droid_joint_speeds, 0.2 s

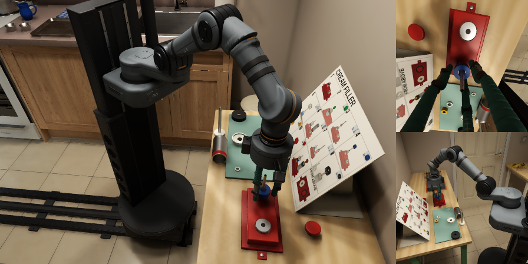R joints -10 23 47 79 -17 63 154, 648 -69 939, 0 0 -100, -7 -100 0, 50. Torso joints 798. Base. Camera 863 -567 1615, -51 55 -66, 75 66 -2

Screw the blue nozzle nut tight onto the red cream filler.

[0.09, -0.12, -0.03, 0.05, 0.02, -0.04, -0.70, 0.61, 0.000, 0.000, 0.000, 0.00]
